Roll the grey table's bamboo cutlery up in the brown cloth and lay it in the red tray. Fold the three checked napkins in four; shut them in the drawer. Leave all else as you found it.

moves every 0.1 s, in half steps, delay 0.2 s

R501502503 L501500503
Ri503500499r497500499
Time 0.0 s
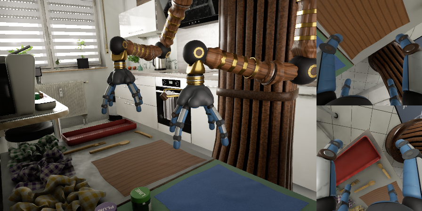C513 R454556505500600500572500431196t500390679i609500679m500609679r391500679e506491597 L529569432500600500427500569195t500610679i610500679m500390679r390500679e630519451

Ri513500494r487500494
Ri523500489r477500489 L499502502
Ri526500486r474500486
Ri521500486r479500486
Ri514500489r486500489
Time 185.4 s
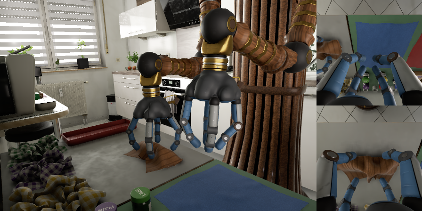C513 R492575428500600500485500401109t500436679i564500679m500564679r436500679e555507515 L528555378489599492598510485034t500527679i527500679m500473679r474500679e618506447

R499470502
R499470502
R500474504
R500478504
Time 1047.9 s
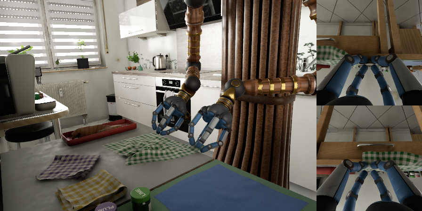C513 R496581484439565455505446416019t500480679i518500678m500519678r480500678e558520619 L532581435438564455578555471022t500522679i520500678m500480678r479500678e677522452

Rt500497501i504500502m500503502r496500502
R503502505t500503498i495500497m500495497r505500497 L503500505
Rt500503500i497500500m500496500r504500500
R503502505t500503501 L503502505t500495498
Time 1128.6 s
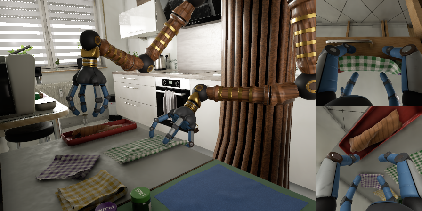C513 R425551468489599492567501426084t500448679i551500679m500552679r448500679e481508564 L501588460438564455579554470111t500565679i566500679m500434679r435500678e640533450

hold
hold
L499498504t500499500i498500500m500502500r502500500
L499496504t500495499i492500499m500507499r507500499
L500494502t500495500i495500500m500505500r504500500
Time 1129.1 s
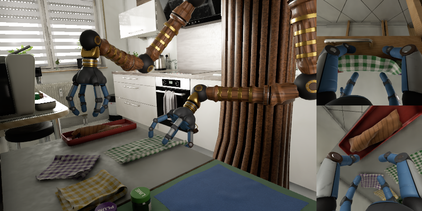C513 R425551468489599492567501426084t500448679i551500679m500552679r448500679e481508564 L501588459438564455579554470111t500565679i566500679m500434679r435500678e640533451

L502494502t500497500i496500499m500504500r504500500
L503494505t500493499i491500498m500509499r509500499
L505494507t500496500i496500500m500504500r504500500
L507494508t500496501i497500501m500503501r503500501
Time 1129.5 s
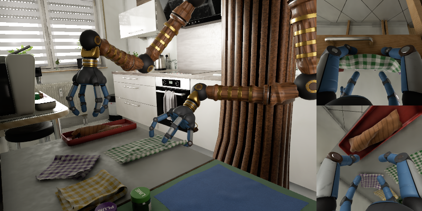C513 R425551468489599492567501426084t500448679i551500679m500552679r448500679e481508564 L501587460438564455578554470098t500559678i558500678m500442678r442500678e640533451

L509496508t500497500i496500500m500505500r504500500
L510498508t500492498i488500497m500513497r513500497
L512498511t500487497i481500495m500519495r519500495
L512498511t500488497i483500496m500516496r516500496
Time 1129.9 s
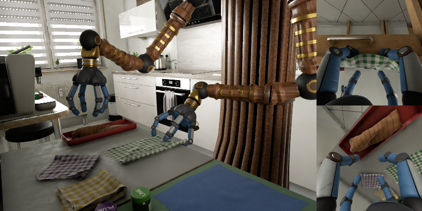C513 R425551468489599492567501426084t500448679i551500679m500552679r448500679e481508564 L502585461438564455578554470088t500554678i553500678m500447678r447500678e640533450

L510496510t500490498i486499497m500511498r511500498
L508494510t500493499i491499499
L505494507t500497501i496499500m500501501r501500501
L505492507t500497501i494499499m500502501r502500501
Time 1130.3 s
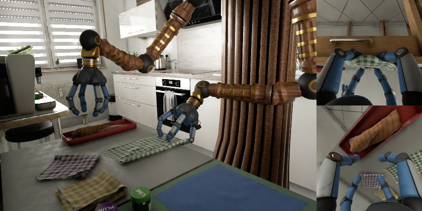C513 R425551468489599492567501426084t500448679i551500679m500552679r448500679e481508564 L505585462438564455579554470056t500541675i538501675m500465674r465500674e642533449

L507492508t500496500i491498497m500505500r505500500
L507494508t500494498i488498496m500507498r507500498
L505498505t500494498i491499497m500508498r508500498
L503500505t500496499i495500499m500505499r505500499
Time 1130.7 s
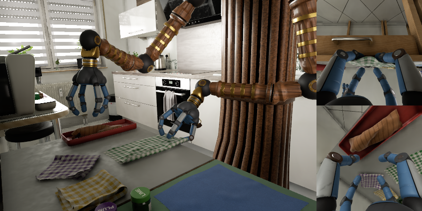C513 R425550468489599492567501426084t500448679i551500679m500552679r448500679e481508564 L506583463438564455578554470047t500536676i532500674m500469675r469500674e642533449

L503500505t500496500i496500500m500504500r504500500
L503500505t500496500i496500499m500504499r504500499
L503498505t500496500i495500499m500505499r505500499
L503498505t500496499i495500499m500505499r505500499
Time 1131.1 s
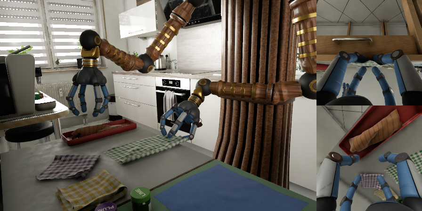C513 R425551468489599492567501426084t500448679i551500679m500552679r448500679e481508564 L507582464438564455578554470034t500529675i525500673m500476673r476500673e643533449

L503500505t500496499i496500499m500504499
L503500505t500496499i496500499m500504499r504500499
L503500505t500497500i497500500
L503498505t500498500i497500500m500503500r503500500
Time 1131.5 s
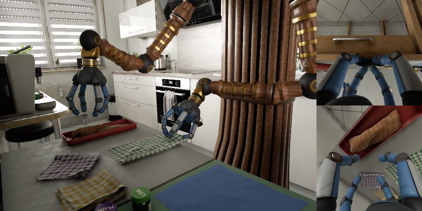C513 R425551468489599492567501426084t500448679i551500679m500552679r448500679e481508564 L507582464438564455578554470024t500525674i520500672m500481672r480500672e643533449

Lt500498500i497500500r503500500
L503500503t500497500i497500500m500503500r503500500
L503500503i497500500
L503500505t500497500i497500499m500503499r503500499
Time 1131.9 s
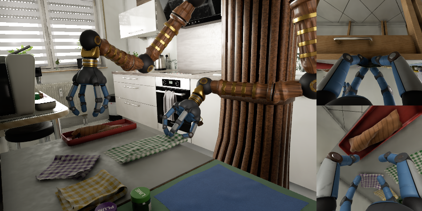C513 R425551468489599492567501426084t500448679i551500679m500552679r448500679e481508564 L508581465438564455578554470017t500521674i516500672m500484672r484500672e643533448

L503500505t500499501i499500501m500501501r501500501
L503500505t500503502i504500503m500496503r496500503
L503500505t500504503i506500504m500495504r494500504
L503500505t500502502i504500503r496500503
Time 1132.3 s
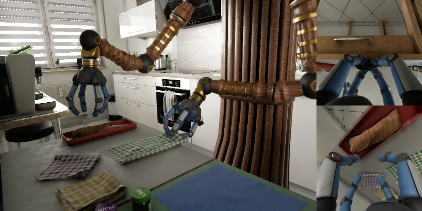C513 R425551468489599492567501426084t500448679i551500679m500552679r448500679e481508564 L508581465438564455578554470015t500520675i515500673m500485673r485500673e643532448

L503500505i501500501m500499501
Lt500499500r501500500
L503502505t500498500i498500500m500501500
hold
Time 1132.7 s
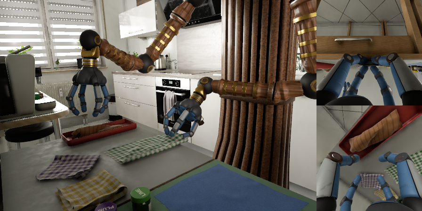C513 R425551468489599492567501426084t500448679i551500679m500552679r448500679e481508564 L509581466438564455578554470021t500522677i519500676m500482675r481500675e644532448

Lm500501500r501500500
L503502505t500499500i498500500m500502500r502500500
Le495498493
L503502505t500499500
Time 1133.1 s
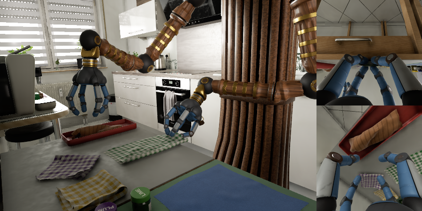C513 R425551468489599492567501426084t500448679i551500679m500552679r448500679e481508564 L509581466438564455578554470018t500520677i518500676m500482675r482500675e644532448

Lt500498500m500502500r502500500
Li499500500
hold
Lt500499499i498500499m500502499r502500499
Lt500498499i498500499
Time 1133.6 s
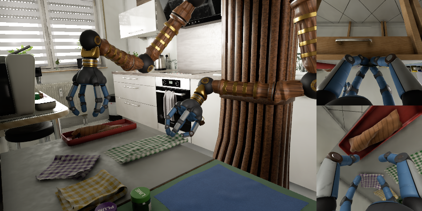C513 R425551468489599492567501426084t500448679i551500679m500552679r448500679e481508564 L510581466438564455579554470013t500518677i516500676m500485676r485500675e643532447

Lr501500500
Lm500501500
hold
hold
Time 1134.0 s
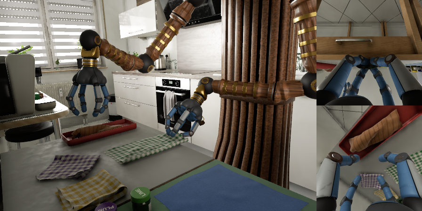C513 R425551468489599492567501426084t500448679i551500679m500552679r448500679e481508564 L510581466438564455578554470010t500516676i515500675m500486675r486500675e643532447

Lr501500500
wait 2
Li499500500
L500496502
L498488502500500498500
L494482499503500497500
L490478498505500495500m500501500
L489472496506500493500
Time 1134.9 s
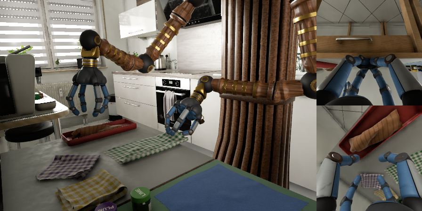C513 R425551468489599492567501426084t500448679i551500679m500552679r448500679e481508564 L509579466439565455579554470010t500516676i514501675m500486675r487500675e643532447

L487470495504498491500
L483470492504498491500i498499499
L481470492506500491500
L482472490508500490500m500501499
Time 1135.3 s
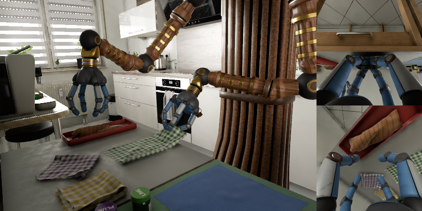C513 R425551468489599492567501426084t500448679i551500679m500552679r448500679e481508564 L507573465443570458582550473010t500516676i514501676m500486676r487500675e641533450

L480472490509500488500
L478474487509500488500
L476474489509500488500t500499500m501502499r502500499
L477476485509500488500m501501500r501500500
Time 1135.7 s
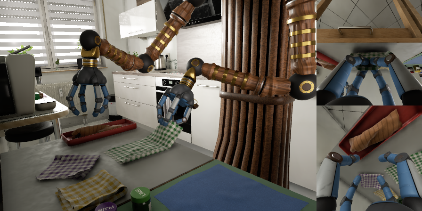C513 R425551468489599492567501426084t500448679i551500679m500552679r448500679e481508564 L502567462449578463586545476010t500516676i514500675m499486675r487500675e635534455

L475480484509500488500m501502499r502500499
L475480484509500488500r501500499
L473480482509498488500
L473484484509498486500t500499500i497499499r502500499
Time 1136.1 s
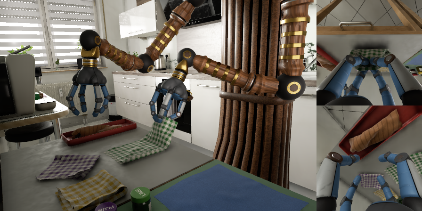C513 R425551468489599492567501426084t500448679i551500679m500552679r448500679e481508564 L496561458458586470591537479009t500516676i514501675m500487675r487500675e623535463

L471486482509500486500i498499500m500501500r501500500
L472490480509500488500i497499499m500502499r502500499
L472494480509500488500i498499499r502500499
L470496479509500486500
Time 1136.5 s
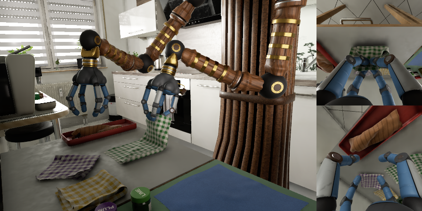C513 R424551468489599492567501426084t500448679i551500679m500552679r448500679e481508564 L491558454466591475594530482009t500515676i514500676m499486676r487500675e613534469

L469498481509500486500m501502499r502500500
L469498481509500486500
L470500479511500486500e419476524
L471502482509500488500t500498500i497499499m501503499r503500499
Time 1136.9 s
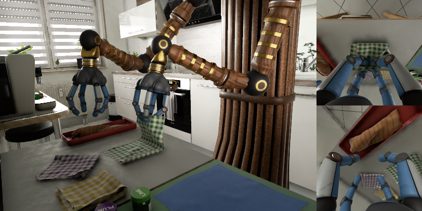C513 R425551468489599492567502426084t500448679i551500679m500552679r448500679e481508564 L484558449477596483596520483009t500515676i514501676m499487675r487500676e599532474

L473506482509500488500
L472510480509498488500t500499500r502500499
L471516482509500488500t500499499r503501499
L473518482506500489500t500498499m501504499
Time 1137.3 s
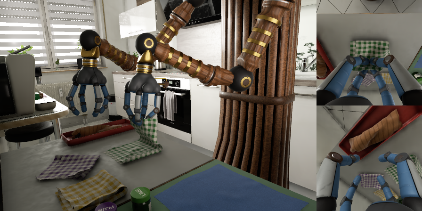C513 R424551468489599492567501426084t500448679i551500679m500552679r448500679e481509564 L478559444487599491598511485008t500515677i514501676m499487676r487499676e584527478

L475518484506500489500t500497499i495499498m501505498r505501498
L477520485508500491500t500496498i493499496m501507496r506500496
L479522485506500491500t500494497i491499495m501509495r508500495
L480524488506500491500t500493496i489499494m501510494r510501494
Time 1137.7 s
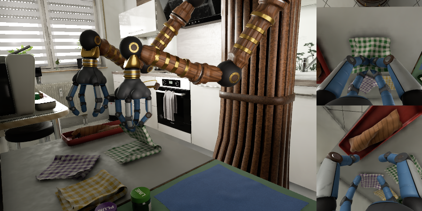C513 R424551468489599492567501426084t500448679i551500679m500552679r448500679e481509564 L472563440497600497599503485007t500515677i513501676m499487676r488499676e572521477

L480526488506500493500t500493496i488499493m501512493r512501493
L484526488505500495500t500492496i487498493
L488522491503500495500i488498493
L491518496503500495500
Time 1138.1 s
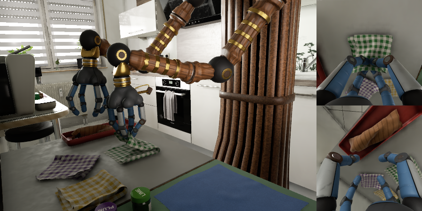C513 R424551468489599492567501426084t500448679i551500679m500552679r448500679e481509564 L468569436503600503599497485006t500514676i512502676m499488676r488499676e563516475

L494512499t500496498i493498497m501507497r507501496
L498506500t500499500i497498499m501503499r503501499
hold
Lt500498499r504501498
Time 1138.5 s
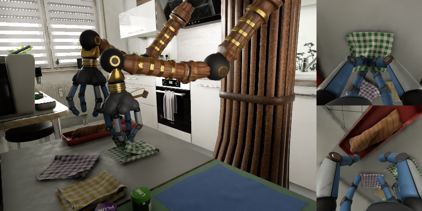C513 R424551468489599492567501426084t500448679i551500679m500552679r448500679e481509564 L466572435507600505599494485006t500514677i512502676m499488676r488499676e558513473

Lm501504498r505501498
Li496498498
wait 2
L494504499501498496500m501505498
L487510493503498495500
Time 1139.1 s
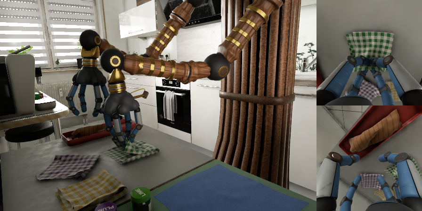C513 R425551468489599492567501426084t500448679i551500679m500552679r448500679e481509564 L466572435506600505599494485007t500514677i513502677m499487677r487499677e559513473

L484510490505500495500
L483510492503500495500
L485512493503500497500
L489514494t500496498i494498497m501506497r506501497
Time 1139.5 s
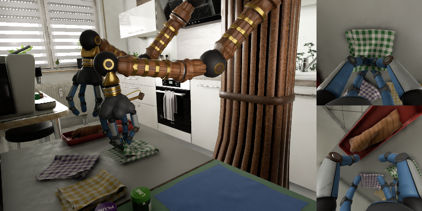C513 R424551468489599492567501426084t500448679i551500679m500552679r448500679e481509564 L463574433510599508598491485007t500514678i513502677m499488677r487499677e554509471

L491514494500500498500t500497499i495498498m501505498r505501498
L493514496
L495508497t500499499i498498499m501501499r502501499
L498500500t500502500i503498500m501497500r497501500
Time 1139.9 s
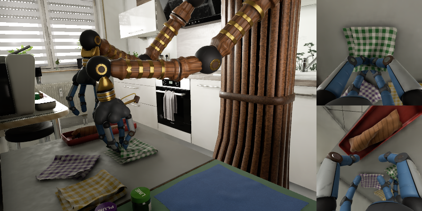C513 R425551468489599492567501426084t500448679i551500679m500552679r448500679e481509564 L460577431513599509598488485006t500514678i513502677m499488677r488499677e549505468

L500496502t500507501i509498502m501491502r491501502
L500498502500500500500t500504501i506499502m501494502r494501502
L500498502t500508501i509500501m500490501r491500501
L500498500t500503500i503500500m500496500r496500500
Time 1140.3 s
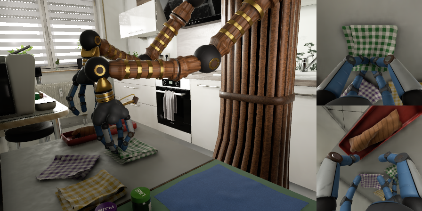C513 R425551468489599492567501426084t500448679i551500679m500552679r448500679e481509564 L459577430513599509598489485018t500519679i519500679m500482678r481500679e548504466

L500496500t500507500i507500500m500493500r493500500
L500496502t500502500i503500500m500497500r497500500
L500498502t500506500i507500500m500493500r493500500
L500498502t500502500i503500500m500497500r497500500
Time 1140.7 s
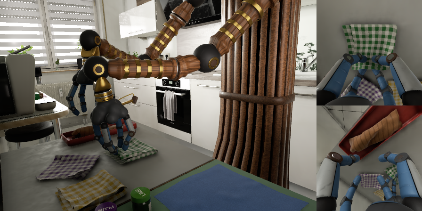C513 R425551468489599492567501426084t500448679i551500679m500552679r448500679e481509564 L459577430513599509598489485030t500525679i524500679m500476678r476500679e547503466

L500496502t500506500i507500500m500494500r493500500
L500496502t500503500i503500500m500497500r497500500
L500498500t500506500i506500500m500494500r494500500
L500498500t500503500i503500500m500497500r497500500
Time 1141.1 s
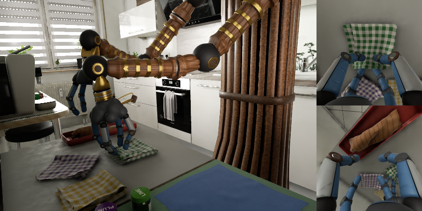C513 R425551468489599492567501426084t500448679i551500679m500552679r448500679e481509564 L458576430513599509598489485040t500530679i530500678m500470678r470500679e547503466

L500496502t500506500i506500500m500494500r494500500
L500496502t500504500
hold
hold
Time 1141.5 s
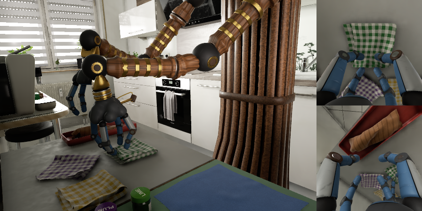C513 R425551468489599492567501426084t500448679i551500679m500552679r448500679e481509564 L458575429513599509598489485051t500536679i535500678m500465678r465500679e546502466

hold
L498500500
L495496497
L490492492500500502500
L488490489497500503500
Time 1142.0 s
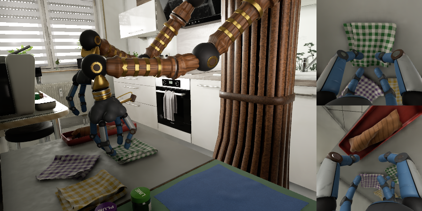C513 R425551468489599492567501426084t500448679i551500679m500552679r448500679e481509564 L457575429513599509598489485055t500538679i537500679m500463678r463500679e546502465

L490484490497500505500
L493478492494500507500t500503500i503500500m500496500r497500500
L497472493494500509500t500509500i509500500m500491500r491500500e492490498
L501470494494500509500t500514500i514500500m500486500r486500500e496494501
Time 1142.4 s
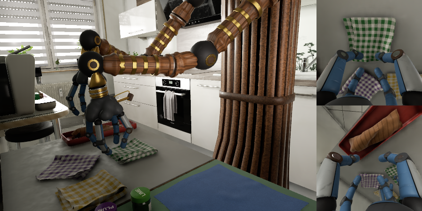C513 R424551467489599492567501426084t500448679i551500679m500552679r448500679e481509564 L454572426511599508598491485055t500538679i537500679m500463678r463500679e544500464

L505472495492500507500
L509476498492500507500
L513476499494500507500t500501500
L520478500495500505500
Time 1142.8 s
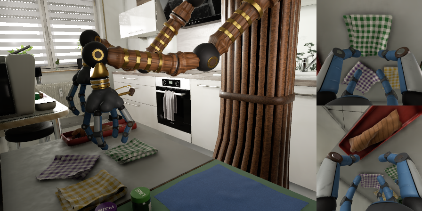C513 R425551468489599492567501426084t500448679i551500679m500552679r448500679e481508564 L454566424504600503599496485080t500551679i549500679m500451678r451500679e547503467

L522480503495500505500
L522486505497500505500
L518490504
L514494503498500502500
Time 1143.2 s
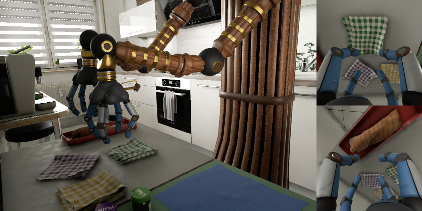C513 R425551468489599492567501426084t500448679i551500679m500552679r448500679e481508564 L457561423499600499599501485084t500552679i552500679m500448678r448500679e553508470

L507498504
hold
hold
L505502507
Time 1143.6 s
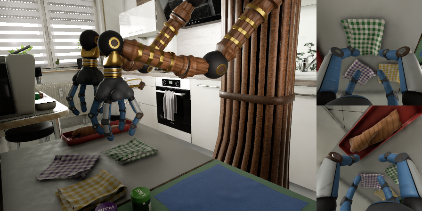C513 R425551468489599492567501426084t500448679i551500679m500552679r448500679e481508564 L460559424497600498599503485084t500552679i552500679m500448678r448500679e556511471

L510504512500500498500
L514508519
L517512524
L521518527
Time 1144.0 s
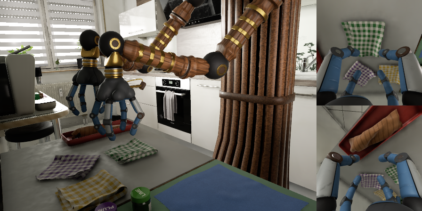C513 R424551468489599492567501426084t500448679i551500679m500552679r448500679e481508564 L462560426498600498599502485084t500552679i552500679m500448678r448500679e557512472

L521522527500500498500
L519524525
L518526522502500498500
L516528520503500497500
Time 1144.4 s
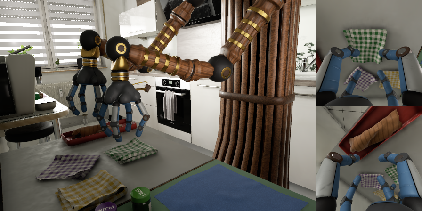C513 R425551468489599492567501426084t500448679i551500679m500552679r448500679e481508564 L466564431498600498599502485084t500552679i552500679m500448678r448500679e563516474

L515530517
L514534513500500498500
L510536510
L505534507
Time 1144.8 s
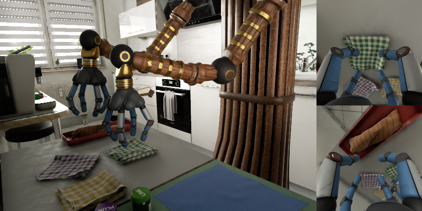C513 R425551468489599492567501426084t500448679i551500679m500552679r448500679e481508564 L469571434500600500599500485084t500552679i552500679m500448678r448500679e566518474

L501530504
L502522502
L502514502
L502508502
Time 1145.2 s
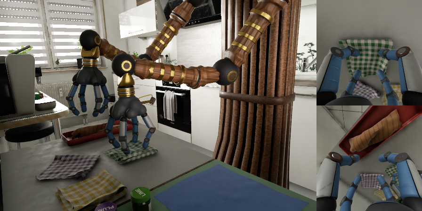C513 R425551468489599492567501426084t500448679i551500679m500552679r448500679e481508564 L470577435500600500599500485084t500552679i552500679m500448678r448500679e568519474

hold
hold
L501502504
L501506504
L502510502
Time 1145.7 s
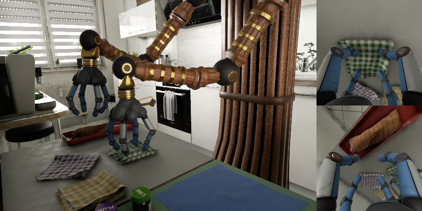C513 R425551468489599492567501426084t500448679i551500679m500552679r448500679e481508564 L470578435500600500599500485084t500552679i552500679m500448678r448500679e568519474

L502510502
L502506502
L500504502
L500504502
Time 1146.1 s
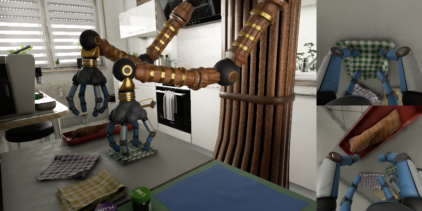C513 R425551468489599492567501426084t500448679i551500679m500552679r448500679e481508564 L470580435500600500599500485084t500552679i552500679m500448678r448500679e568519473

L502504502
L502506502
hold
L502504502m500500501
L506504501
L512504501i500499501
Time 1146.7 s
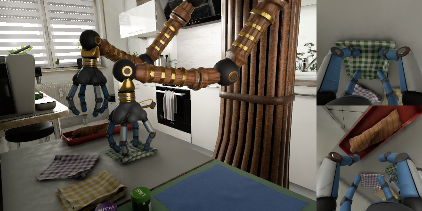C513 R425551468489599492567501426084t500448679i551500679m500552679r448500679e481508564 L470581435500600500599500485083t500552679i552500678m500448678r448500678e568519473

L523506499r500500501
L529506498500500498500
L533506497t500501500
L537506498i501501500
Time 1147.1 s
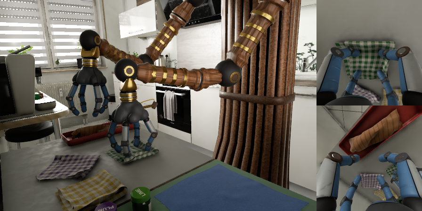C513 R424551468489599492567501426084t500448679i551500679m500552679r448500679e481508564 L472581435500600500599500485084t500551679i551499679m500448679r448500679e571520473

L540506496i501502500
L540506496
L540508496m500501500r499501500
L538508496
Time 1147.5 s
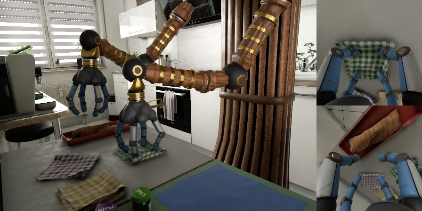C513 R425551468489599492567501426084t500448679i551500679m500552679r448500679e481508564 L479581433500600500599500485084t500552679i552499679m500448679r449499679e577524472

L540506496
L540506496
L540508496r499501500
L540508496
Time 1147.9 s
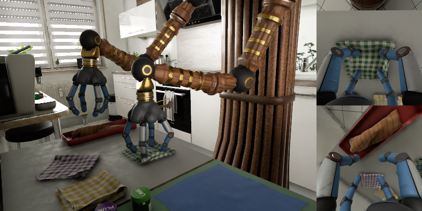C513 R425551468489599492567501426084t500448679i551500679m500552679r448500679e481508564 L487581432500600500599500485084t500552679i552500679m500448679r449500679e584527471

L540508496t500500501m500501500r498501500
L538508496
L538508494
L540506494
